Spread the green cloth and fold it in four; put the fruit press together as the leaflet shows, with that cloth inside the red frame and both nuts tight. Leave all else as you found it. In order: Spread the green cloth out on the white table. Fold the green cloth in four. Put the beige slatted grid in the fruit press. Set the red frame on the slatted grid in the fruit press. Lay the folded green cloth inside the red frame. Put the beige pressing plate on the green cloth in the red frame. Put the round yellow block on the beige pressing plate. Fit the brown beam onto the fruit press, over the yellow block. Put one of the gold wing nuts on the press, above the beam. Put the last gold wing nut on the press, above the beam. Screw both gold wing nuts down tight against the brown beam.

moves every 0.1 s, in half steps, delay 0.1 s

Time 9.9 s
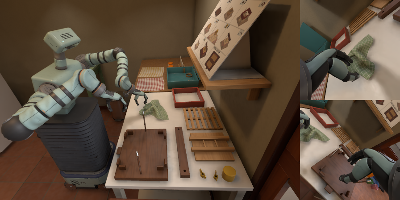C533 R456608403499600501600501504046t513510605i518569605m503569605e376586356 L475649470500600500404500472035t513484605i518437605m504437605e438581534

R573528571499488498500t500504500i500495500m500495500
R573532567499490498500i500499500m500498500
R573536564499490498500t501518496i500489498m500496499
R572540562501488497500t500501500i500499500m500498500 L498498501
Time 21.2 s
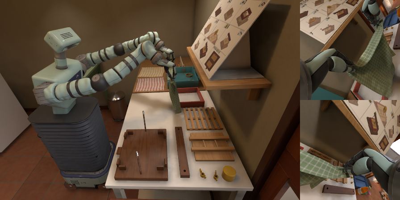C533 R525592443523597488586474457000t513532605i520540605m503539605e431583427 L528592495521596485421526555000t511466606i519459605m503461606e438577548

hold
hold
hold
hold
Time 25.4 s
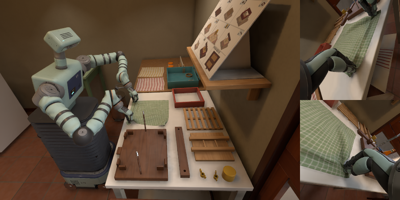C533 R455664445500600500590500456000t513533605i520540605m503539605e408632386 L459664501500600500418500557000t511466606i519459605m503461606e427602586

R490498492 L491500501
hold
Rt501517494
hold
Rt501516494i496490496
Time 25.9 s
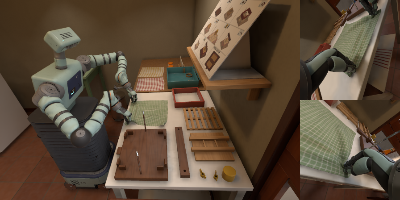C533 R453664443500600500589500455000t513533605i520540605m503539605e407632384 L457664501500600500418500557000t511466606i519459605m503461606e427602587

Rt501509496i497496498m500501499 Lt502487496i498505498m501500498
Rt500497499i498508501m500512501 Lt502502498i500490501m500488500
Rt499488499i499517501m500515500 Lt501513499i499485501m500484500
Rt499488499i500520500m500517500 Lt501516498i499482500m501485499
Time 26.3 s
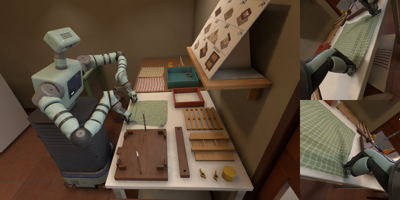C533 R453664443500600500589500455001t514530605i518542606m503545605e407632384 L457664501500600500418500557000t512466605i518455606m503454606e427602587

Rt499488499i499516498 Lt500514499i499485498m501488499
Rt500495500 Lt500506500i499489498
Rt500499500i499502500 Lm500498500
Li500501500
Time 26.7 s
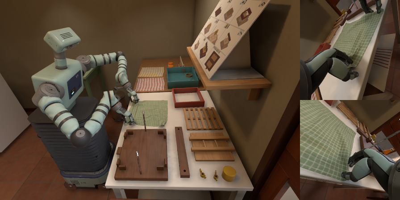C533 R453664443500600500590500455028t513519604i518561605m503558605e407632384 L457664501500600500418500557029t512480604i517438604m504441605e427602587

Li501504501
R498492501i500499500 L497494499
R500472500 L497474499e502480499
R504452499500498500500t500497500i500503500m500504500 L504454499t500503500i500498501m500496501e503464498
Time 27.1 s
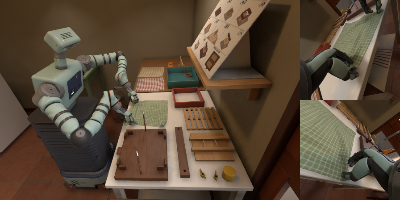C533 R453663443500600500590500456027t513520604i517559605m503558605e407632384 L457664501500600500418500557027t512480605i518440605m504441605e427602587

R520442501500490500500t500496500i500504500m500505500 L522442497500490500500t500504500i500496501
R540440502500478500500 L544440494500480500500i500497500m500496500
R556442500500470500500e508498509 L564440490500474500500
R565448499500468500500 L575446489500470500500
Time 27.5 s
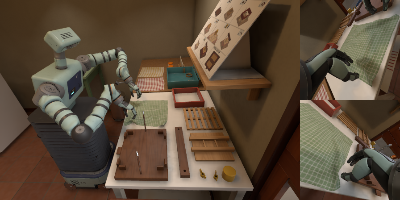C533 R460651443499600500594500466034t512516604i517563605m503563605e411626384 L464651501500600500412500548034t512484605i518437606m504437605e429594585

R569458498502468499500 L582456489499470498500
R573468501501468497500 L582468489501472497500
R566482501501472497500 L572482492501476497500
R553496500501478497500 L554496494499482498500
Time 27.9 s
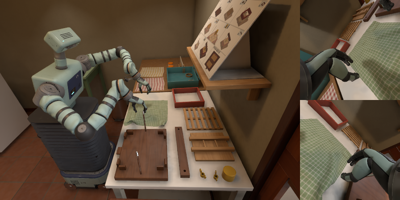C533 R476643443499600500599501490035t512516604i517563605m503563605e413626387 L483643498500600500404500528035t512484605i518437605m504437605e433589576

R530512501499486498500 L529514497499490498500
R510522500 L509522499
R500516500 L500514500
hold
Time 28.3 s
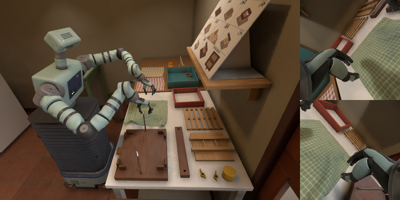C533 R482647443499600499600501499035t512516604i517563605m503563605e414627389 L489647497500600499402500522035t512484605i518437605m504436605e435592571

hold
L498498501
L498498501
hold
R499496503 L498496501
R501496502 L501496502
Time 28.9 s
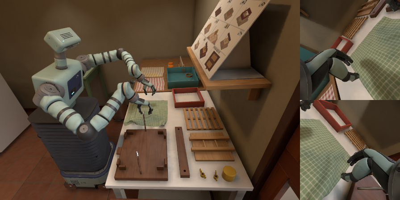C533 R482647443500600500600500498035t512516604i517563605m503563605e414628389 L489647497500600499402501522035t512484605i518437605m504437605e435592571

R501496502
R498496501
hold
hold
R495516496 L495516503
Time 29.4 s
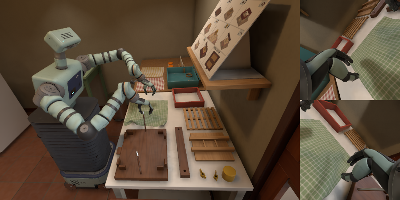C533 R483647444500600500600500498035t512516604i517563605m503563605e414628390 L489647498500600499402501522035t512484605i518437605m504436605e435592571

R493538493 L492538506
R492550491 L490550507501498502500
R490552492502498499500 L491552508e501526497
R492544496 L493544507
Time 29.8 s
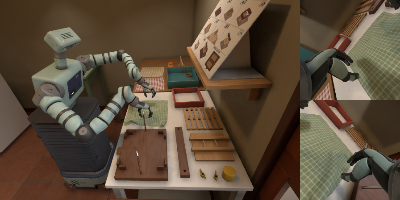C533 R482654442500600500600500498035t512516604i517563605m503563605e411632388 L488654499500600500402500521035t512484605i518437605m504436605e435596572

R495532496 L493530505
R496524498 L495524503
R497518499 L498518501
R498508501 L498510501
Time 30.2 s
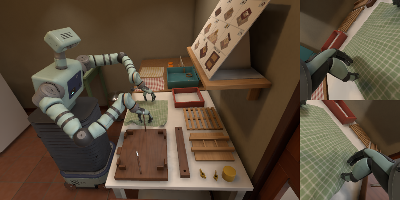C533 R481663441500600500600500499035t512516604i517563605m503563605e408636388 L487663500500600500402500521035t512484605i518437605m504436605e435600572

hold
hold
Rt500502500i500498500m500498500 Lt500496500i500502500m500503500
Rt500505500i500496500m500496500 Lt500494500i500505500m500505500
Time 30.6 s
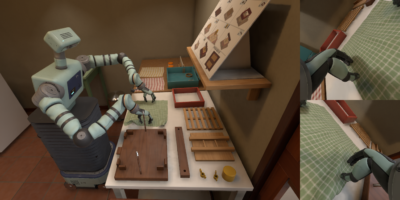C533 R481664441500600500600500499035t512516604i517563605m503563605e407636388 L487664500500600500402500521035t512484605i518437605m504437605e435601572

hold
Rt500504500i500496500m500496500 Lt500494500i500505500m500505500
Rt500503500i500496500m500496500 Lt500495500i500505500m500505500
Rt500503500i500496500m500496500 Lt501495500i500505500m500505500
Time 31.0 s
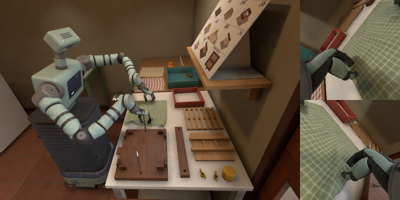C533 R481664441500600500600500499025t513520604i517559605m503559605e407636388 L487664500500600500402500521024t512479605i518443605m504442605e435601572

Rt500503500i500496500m500496500 Lt501495500i500505500m500505500
Rt500503500i500496500m500496500 Lt500494500i500505500m500505500
Rt500504500i500496500m500496500 Lt500494500i500505500m500505500
Ri500496500m500496500 Lt500494500i500505500m500505500
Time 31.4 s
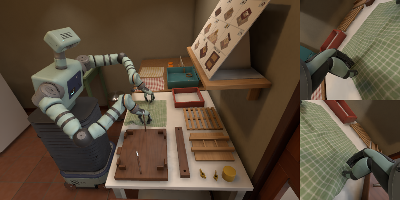C533 R481664441500600500600500499018t513523604i517554605m503554605e407636388 L487664500500600500402500521013t512474605i518449605m504449605e435601572

Rt500504500i500496500m500496500 Lt500493499i500505500m500505500
Rt500504500i500496500m500496500 Lt500493499i500506500m500505500
Rt500504500i500495500m500496500 Lt500494500i500506500m500505500
Rt500504500i500495500m500495500 Lt500495500i500506499m500505500
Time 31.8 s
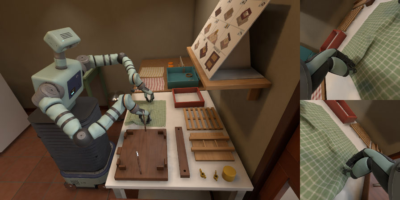C533 R481664441500600500600500499008t513528604i517548605m503549605e407636388 L487664500500600500402500521001t512468605i518455606m504455606e435601571

Rt500504500i500495500m500495500 Lt500493499i500507498m500506500
Rt500505500i500495500m500495500 Lt500496499m500506499
Rt500505500i500495499m500495500 Lt501492498i499504499m500502499
Rt500505500i501494499m500495500 Lt501486496i498507497m500504498
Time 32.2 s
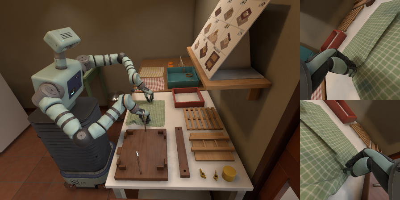C533 R481664441500600500600500499000t513531605i517544606m503544605e407636388 L487664500500600500402500521000t512468606i519458606m503458606e435601571

Rt500507500m500494500 Lt502480494i498510496m500505497
Rt500508498i500495499m501497499 Lt502480493i498511495
Rt501515495i498491496m501495497 Lt502480493
Rt501520492i497487494m501493496 Lm501506497
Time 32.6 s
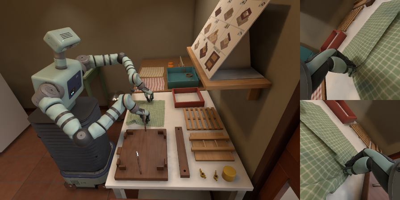C533 R481664441500600500600500499000t513531606i519542606m503542606e407636388 L487664500500600500402500521000t511466606i517457606m503458606e435601571

hold
hold
Rm501493497
R500502500 L498502501
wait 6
R510478500 L508478502500498500500
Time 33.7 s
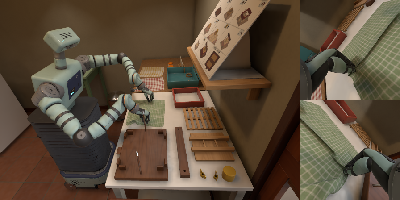C533 R481664441500600500600500499000t512530606i516540605m504540606e407636388 L487664500500600500402500521000t510465605i516456606m503458606e435601571

R523450501 L520450501
R532422505500498500500 L530422501500498500500
R539404504500496500500 L537404501
R552402505499496498500 L547404502502496499500
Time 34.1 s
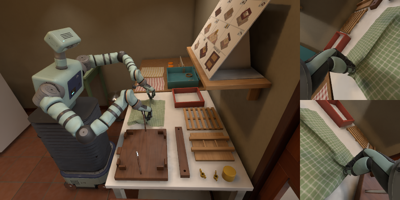C533 R486655442500600500600500500000t512530606i516540605m504541606e412631390 L492655500500600500402500520000t510465605i516456606m503458606e435596571

R564410505 L559410501
R574422505500498500500 L569422501500498500500
R575434507500496500500 L570434503499498498500
R557452505 L551452504
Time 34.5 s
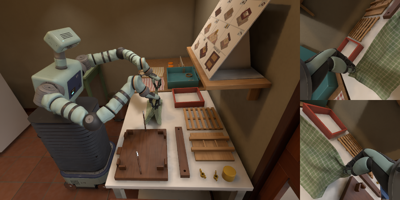C533 R500635443499600500600501502000t512530606i516540605m504541606e423618398 L505636500499600500402499518000t510465605i516456606m503458606e437589564

R531470506 L525470505501498497500
R489498505 L486498505e499496503
R455524505 L452526504
R435540504 L433540505500498500500
